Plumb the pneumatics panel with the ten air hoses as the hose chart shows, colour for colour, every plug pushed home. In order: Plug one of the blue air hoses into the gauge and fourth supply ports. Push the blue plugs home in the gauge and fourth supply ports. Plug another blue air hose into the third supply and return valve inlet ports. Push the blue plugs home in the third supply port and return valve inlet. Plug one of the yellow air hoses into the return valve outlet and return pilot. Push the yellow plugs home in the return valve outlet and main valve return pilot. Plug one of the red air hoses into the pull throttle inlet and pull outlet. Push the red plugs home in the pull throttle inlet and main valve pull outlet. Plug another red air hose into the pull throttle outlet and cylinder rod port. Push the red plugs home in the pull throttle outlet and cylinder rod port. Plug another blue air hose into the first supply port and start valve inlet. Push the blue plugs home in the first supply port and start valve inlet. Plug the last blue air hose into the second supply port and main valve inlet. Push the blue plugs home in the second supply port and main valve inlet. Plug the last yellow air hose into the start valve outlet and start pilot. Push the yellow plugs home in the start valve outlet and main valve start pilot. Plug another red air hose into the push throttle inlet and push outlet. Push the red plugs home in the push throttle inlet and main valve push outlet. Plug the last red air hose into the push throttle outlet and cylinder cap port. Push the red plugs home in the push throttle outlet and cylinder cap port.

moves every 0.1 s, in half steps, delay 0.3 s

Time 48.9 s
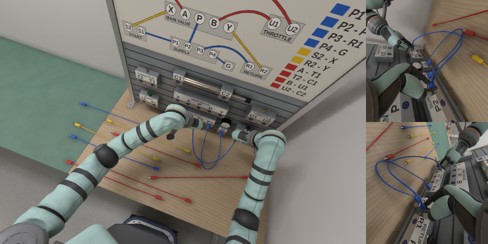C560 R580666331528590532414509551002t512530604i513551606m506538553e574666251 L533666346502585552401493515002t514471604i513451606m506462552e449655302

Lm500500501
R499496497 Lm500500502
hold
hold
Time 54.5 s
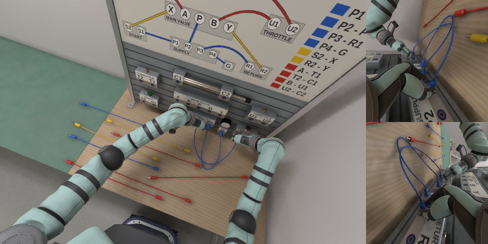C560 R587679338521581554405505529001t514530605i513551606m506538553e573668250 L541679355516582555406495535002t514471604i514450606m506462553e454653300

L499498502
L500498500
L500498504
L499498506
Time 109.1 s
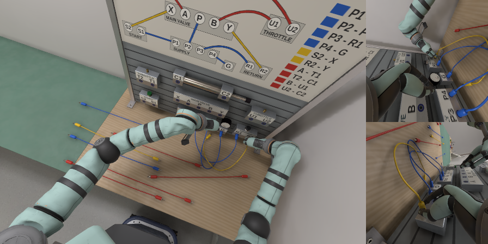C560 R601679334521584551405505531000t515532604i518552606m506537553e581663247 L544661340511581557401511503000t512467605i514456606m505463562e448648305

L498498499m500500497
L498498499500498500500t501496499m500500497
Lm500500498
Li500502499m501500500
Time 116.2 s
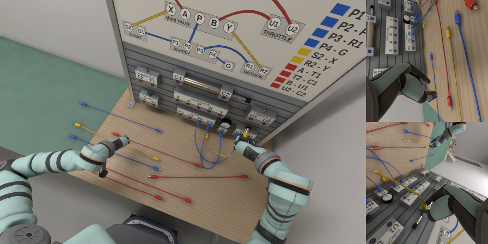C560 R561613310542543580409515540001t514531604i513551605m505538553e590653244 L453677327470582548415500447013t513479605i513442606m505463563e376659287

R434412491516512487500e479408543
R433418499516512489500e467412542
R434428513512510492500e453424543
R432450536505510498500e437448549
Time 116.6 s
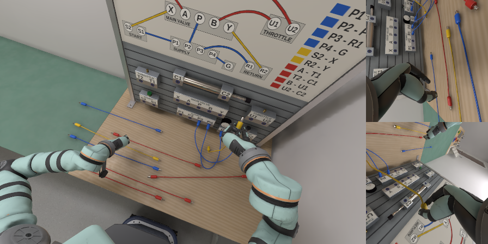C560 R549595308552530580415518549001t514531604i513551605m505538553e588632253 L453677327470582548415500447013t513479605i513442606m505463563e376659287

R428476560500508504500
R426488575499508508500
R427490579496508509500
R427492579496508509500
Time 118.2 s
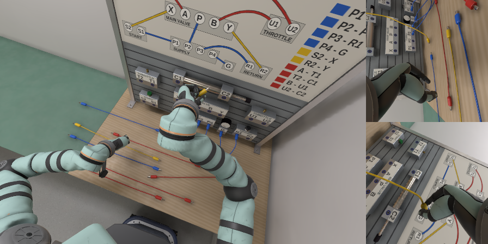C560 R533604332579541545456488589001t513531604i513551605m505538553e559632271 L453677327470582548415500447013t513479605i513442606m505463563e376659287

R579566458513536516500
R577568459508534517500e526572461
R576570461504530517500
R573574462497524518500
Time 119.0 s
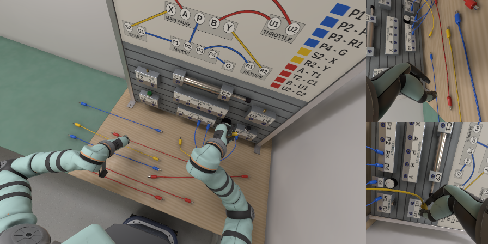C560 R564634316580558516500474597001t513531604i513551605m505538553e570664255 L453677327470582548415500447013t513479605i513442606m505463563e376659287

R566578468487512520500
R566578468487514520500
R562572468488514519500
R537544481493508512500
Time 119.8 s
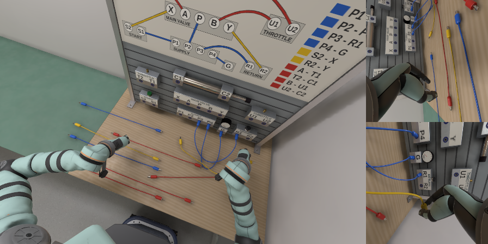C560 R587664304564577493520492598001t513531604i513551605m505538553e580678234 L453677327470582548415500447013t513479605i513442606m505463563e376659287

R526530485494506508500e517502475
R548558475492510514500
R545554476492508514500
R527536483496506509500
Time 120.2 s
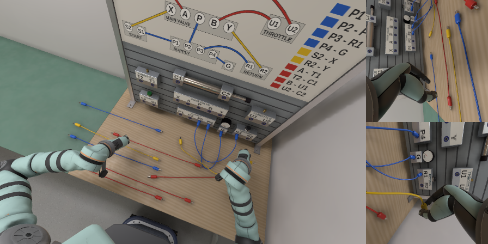C560 R591669302561579489523495597001t513531604i513551605m505538553e581678231 L453677327470582548415500447013t513479605i513442606m505463563e376659287

R509516493498504504500
hold
hold
hold
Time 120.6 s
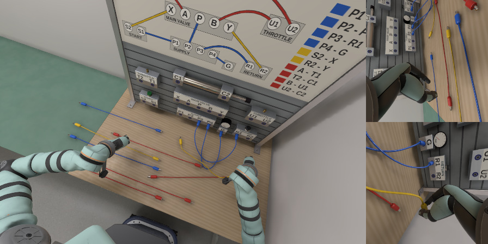C560 R596677300555582485527500596001t513531604i513551605m505538553e584679225 L453677327470582548415500447013t513479605i513442606m505463563e376659287

hold
L514492502495504502500
L534488508488506503500
R501498498 L558490516484510506500
L581494524482512507500
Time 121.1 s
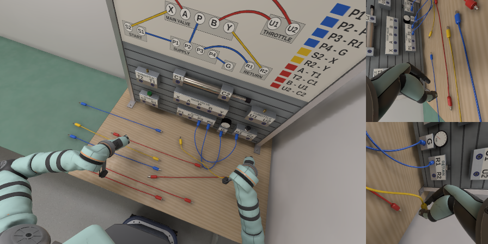C560 R596676300555582485527500596001t513531604i513551605m505538553e584679225 L454676327470583547414498448013t513479605i513442606m505463563e377658288

L594496523482510505500
L598500520486508503500
L599502519491508501500
L598504514494508499500e600510521
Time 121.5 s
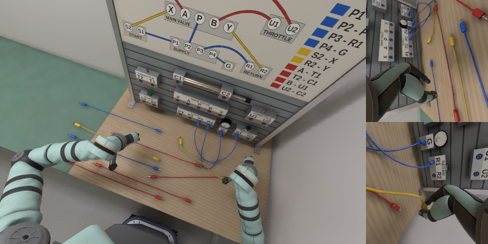C560 R596677300555582485527500596001t513531604i513551605m505538553e584679225 L471676332468587538411487456013t513479605i513442606m505463563e395657300

L599506512496508498500e597510512
L599506512499508497500e592506505
L599508508504508495500
L594514504509506493500
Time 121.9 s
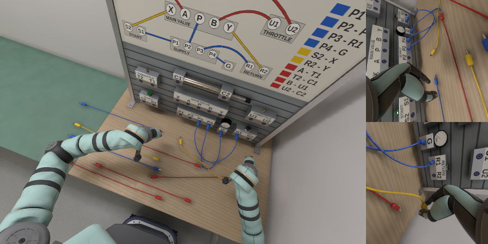C560 R596677300555582485527500596001t513531604i513551605m505538553e584680225 L490677336469589534409483461013t513479605i513442606m505463563e417658305

L586522498518506488500
L574528495526508485500
L548528495525506487500
L522524494520504489500
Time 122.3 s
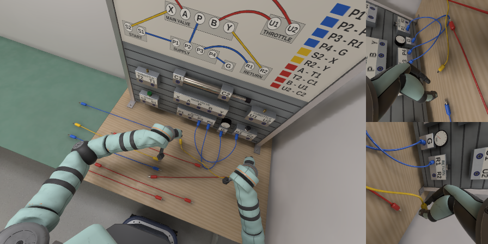C560 R596677300555582485527500596001t513531604i513551605m505538553e584679225 L512680338473588539407487465013t512479605i513442606m505463563e434659304

L506512496512502492500
L499502497
hold
hold
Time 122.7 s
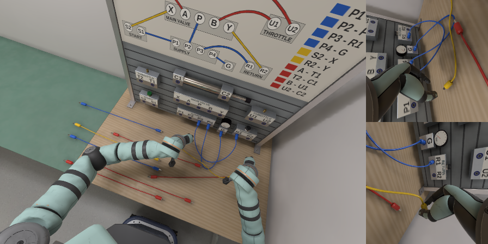C560 R596677299555582485527500596001t513531604i513551605m505538553e584679225 L522686338481582553406500467013t512479605i513442606m505463563e436664301

hold
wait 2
L496496500
hold
hold
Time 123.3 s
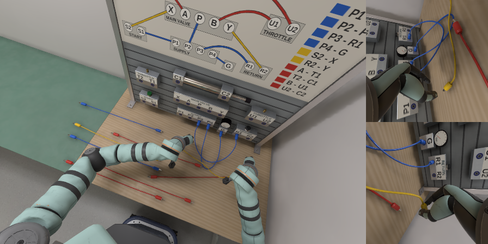C560 R596677300555582485527500596001t513531604i513551605m505538553e584679225 L522686338482582554406501467013t512479605i513442606m505463563e436664301

hold
L496512498500512500500
L492530499500524500500
L489538500501530498500
L489542500501530498500
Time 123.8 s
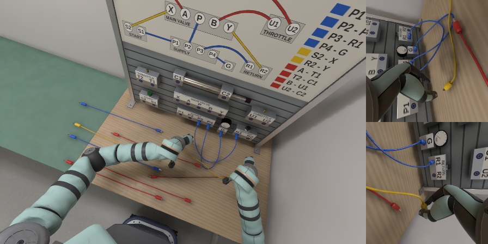C560 R596677299555582485527500596001t513531604i513551605m505538553e584679225 L522687338483582554405501469013t512479605i513442606m505463563e435664301

L494538499500520500500
L496528498t500497500i500504500
L498516499t500495500i500506500
L499504497t500495500i500506500
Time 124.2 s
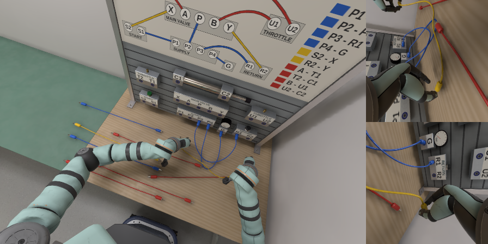C560 R596677300555582485527500596001t513531604i513551605m505538553e584679225 L521697338495582557401501490013t512479605i513442606m505463563e428666301

L498502499t501495500i501507500
Lt501495500i501508499
Lt500495500i501510499
Lt500495500i501510499
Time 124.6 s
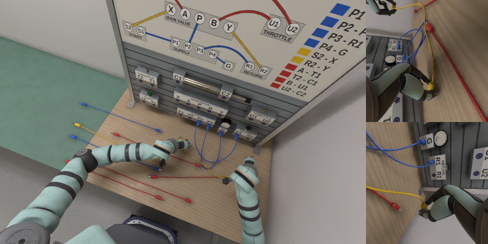C560 R596677299555582485527500596001t513531604i513551605m505538553e584679225 L521699338496582557400501491007t512474605i512446606m505463563e428667301

Lt501497499i502508498
Lt501492497i502513495m500500498
Rt501513495i502488496 L496502500t502486495i503517493m500500497
Lt503485495
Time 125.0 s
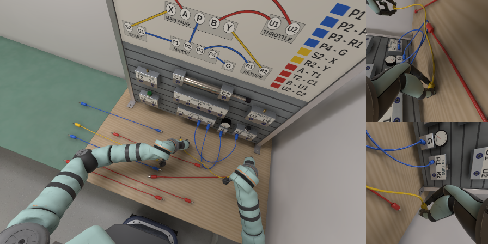C560 R596677299555582485527500596001t513531604i513551605m505538553e584679225 L521699338496582557400502491003t512472605i513449607m505463563e428667301

Lt502485495i503519493m500500497
R498496499499498502500 L496500500
R497494501496494500500 L499484497499502502500t502485495m500500497
R498490506493488501500 L503462497498506504500
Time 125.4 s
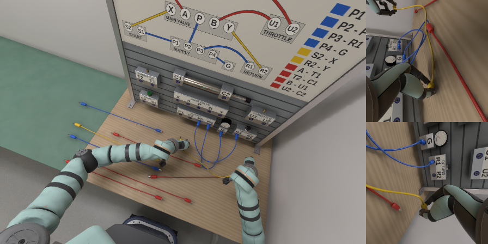C560 R596677299555582485527500596001t512531604i513551605m505538553e584679225 L521699338496582557400502491001t512470604i513450606m506463560e428667301

R497478512488478503500 L514430493498510506500t502487496i503516494m500500497
R498466521482470505500 L522410490497512507500t502491497i502511496
R496456529482464507500 L527402488497514507500t502492498i502510497m500500498
R497446538485460509500 L530402487496514505500m500499498
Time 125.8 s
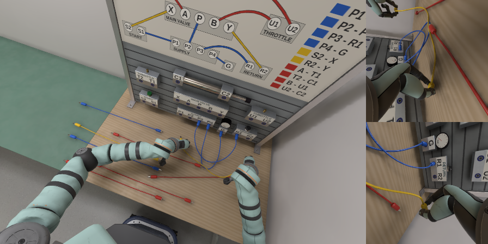C560 R596676301555582485520505598001t512532604i513552605m505538553e585677227 L522694338496582557400500494002t512471605i513450607m506463557e429662303

R497442542487456510500 L533408488495516502500
R496444540490454509500 L539414491496516500500m499500500
R498452536496454509500 L541422491496514498500m500501501
R499464532500454511500 L542432494496514494500
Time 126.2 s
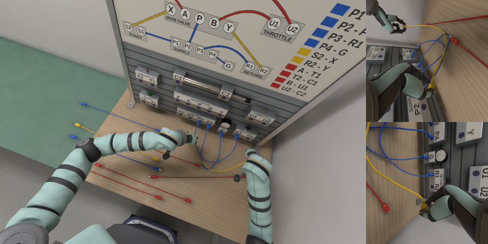C560 R596666309554583490491518598001t512532604i513552605m505538553e588667236 L529673335499584555400495505003t512472605i514450607m506462554e437648308

R500478526503454508500 L543442497496512489500t502489497i501511497
R499492522508454508500 L541450500497512488500t502488496i501512496m500499499
R501510518510454507500 L539460506500512485500t502487496i502514495
R503524514511454505500e484524502 L537470510501510483500t502486495i503516494
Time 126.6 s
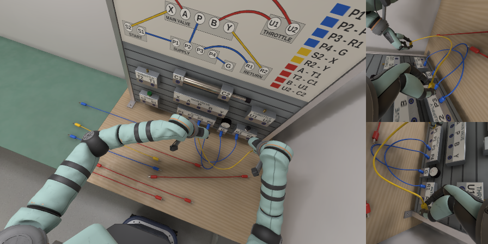C560 R596657318548587508452519585000t512532604i513552605m505538553e589660241 L540656334508586551401499517002t513472605i513450607m506463555e446639308

R503538512513454501500 L533482514499508482500t502484495i503517494m500500499
R504550515515454500500 L531492518500510480500
R506564516515456500500 L525504522502510481500
R507568514514458497500 L518516523502508481500
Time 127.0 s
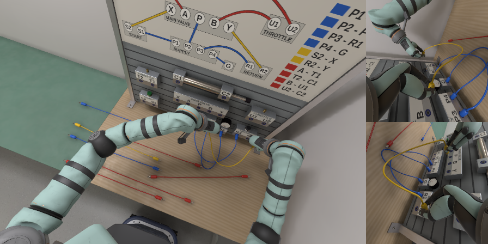C560 R596662322539588528427511567000t512532604i513552605m505538553e587664240 L549650336520585549403509524002t513471605i514451606m505462554e451638306

R504558511512466497500 L511520520502506486500
R501540507510478498500 L504516515502504490500
R499520502505488498500 L499508506501502494500t502489496i502513495
Lt502492498i501510497
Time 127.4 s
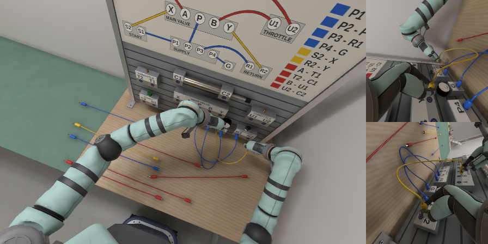C560 R598676327526584548409505540000t512532604i513552605m505538553e583670239 L555652341535581547407522531002t513471605i513451607m506462553e454642304

Lm500500501
Lt502491497i501509497
hold
hold
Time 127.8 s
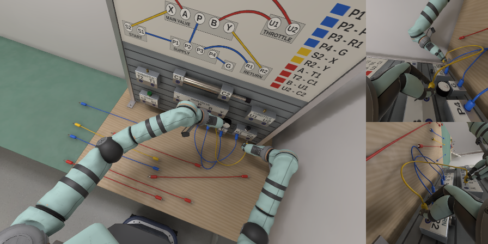C560 R598681328523582553406505533000t512532604i513552605m505538553e583671239 L556654343538579547409525532003t513472605i513450607m506462553e454643304

hold
hold
L498496495
R496496498
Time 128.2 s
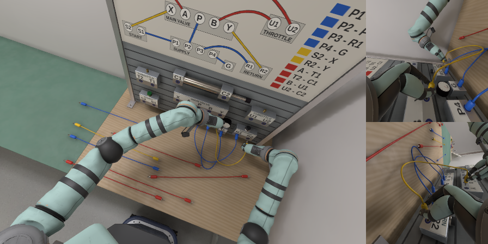C560 R598681328523582553406505533000t512532604i513552605m505538553e583671239 L556654343538579547409525532003t514472605i513450606m506462554e454643304

L497496497
hold
hold
hold
R496494498e516486494 Lt500491497m500501501
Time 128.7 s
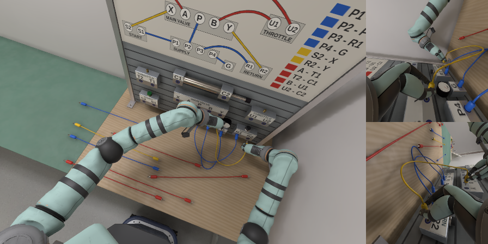C560 R598681328523582553406505533000t512532604i513552605m505538553e582671239 L556654342538579547409525532003t514472605i513450606m506462554e454644304

Re531478485
R499496497e527480488
R499496497500500500500e512490497
R498496499e503494503
Re498496506
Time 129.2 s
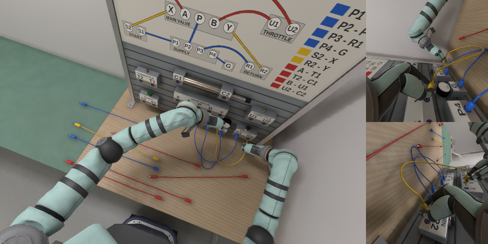C560 R598680328523582553406505533000t512532604i513552605m505538553e587668236 L556654342538579547409525532002t513472604i513450606m506463555e454643303

hold
hold
hold
R499496493500504500500
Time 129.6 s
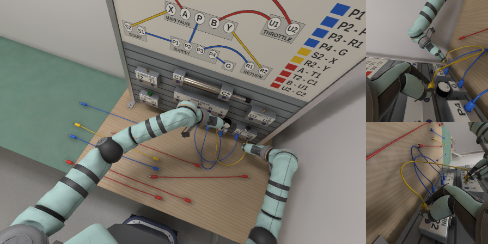C560 R598680328523582553406505533000t512532604i513552605m505538553e588667236 L556654342538579547409525532002t513472604i513450606m506463555e454643303

R498500488501508503500
R498522480503514503500
R499546471503520503500
R501554468502524505500
R499556471502522505500
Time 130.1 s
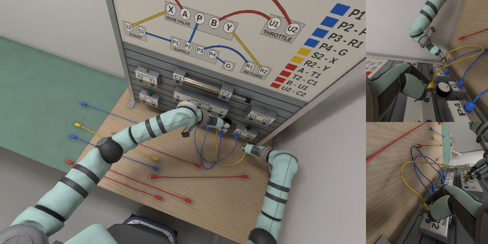C560 R598682326524582552407504538000t512532604i513552605m505538553e588671232 L556654342538579547409525532002t513472604i513450606m506463555e454643303

R499550478501516503500
R498540484501512503500t502509497i501491497
R499520493t501503499i501497499
R499500497t500499500i500501500
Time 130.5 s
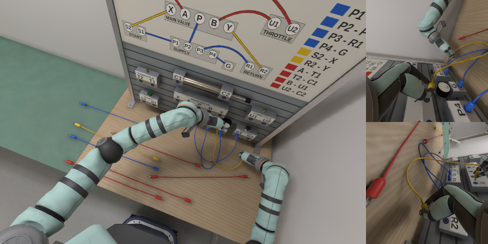C560 R599696320530582548415500553000t512532604i513552605m505538553e584680223 L556654342538579547409525532002t513472604i513450606m506463555e454643303

Rt500499500i500501500
R496494498t500498500i500501500
R496494498t500498500i500502500
Rt500497500i500502500
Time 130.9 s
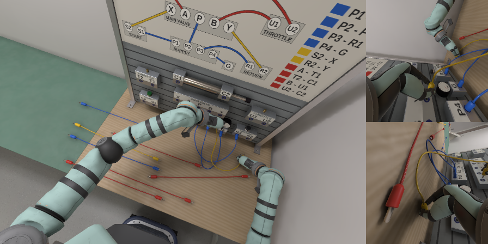C560 R599698319531582548417499556003t512530604i513554605m505538553e583682221 L556654342538579547409525532002t513472604i513450606m506463555e454643303

hold
Rt500497500m500499502
Rt500497500i500499500m500499503
Ri500499500m500500505
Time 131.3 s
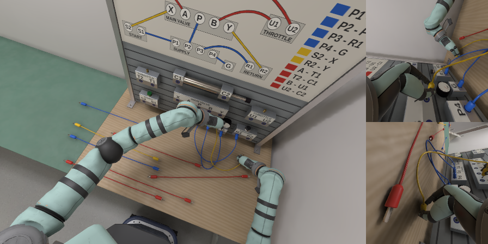C560 R599698319531582548417499556007t512528604i513556605m505538553e583682221 L556654342538579547409525532002t513472604i513450606m506463555e454643303

Rt501498501m500500505
hold
Rm500501503
Rt500499500m500500502
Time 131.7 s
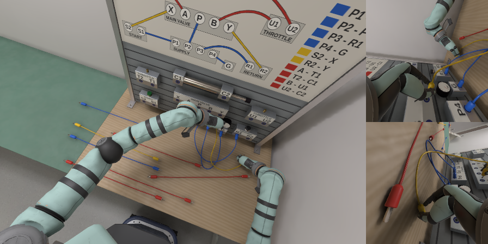C560 R599698319531582548417499556009t512525604i513555605m505537557e583682221 L556654342538579547409525532002t513472604i513450606m506463555e454643303

Rm500500502
hold
Rm500500501
Rm500500501
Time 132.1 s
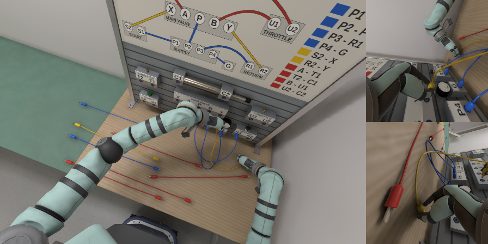C560 R599698319531582548417499556010t513523605i513555605m505537561e583682221 L556654342538579547409525532002t513472604i513450606m506463555e454643303

R499496497500504500500
R497496497500512500500
R497498497501516498500
R497500497501516498500e487514501
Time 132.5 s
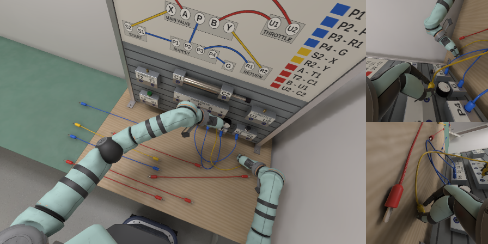C560 R599698319531582548418499557011t513523605i513555605m505537562e583682221 L556654342538579547409525532002t513472604i513450606m506463555e454643303

R499502497500512500500t500506500i500495500
R498502499
Rt500506500i500495500
Rt501506500i501494500
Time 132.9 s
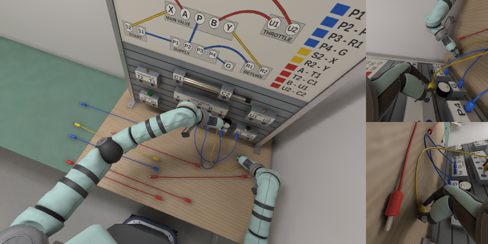C560 R599699318537582544425499566008t512525605i513553606m505537562e581685220 L556654342538579547409525532002t513472604i513450606m506463555e454644304

Rt501503499i501496499
Rt501508497i501491497m500500499
R499502497t502513495i503487494m500500497
Rt502513495i503485494
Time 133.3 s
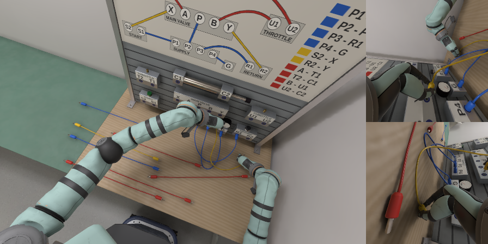C560 R599699318537582544425499566004t512528605i513551606m505537562e581685220 L556654342538579547409525532002t513472604i513450606m506463555e454643304

Rt501513496m500500497
Rt501512496m500500497
hold
R499492497m500500497
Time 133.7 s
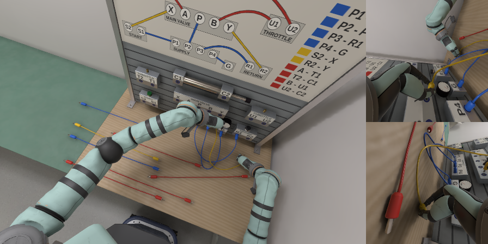C560 R599699318537582544425499566002t512530604i514551605m505537559e581685220 L556654342538579547409525532002t513472604i513450606m506463555e454643304

R498478499
R498460504498494499500t501510497i501487496m500500498
R496450509499486497500t501506498i501491497m500500498
R494450515500476496500t501505499i501493498
R494458519498468495500i501493498
